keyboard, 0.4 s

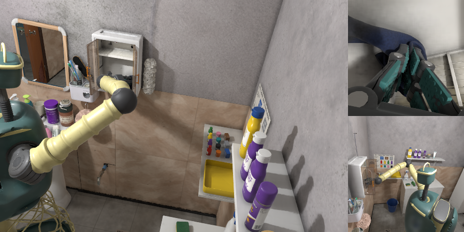R -211 838 1645, 54 30 79, 65 -74 -17, 5. Base. Camera 2110, 6 55 83, 99 -11 0

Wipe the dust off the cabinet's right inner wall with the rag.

> f3 w1 k7 q5 l14 x1
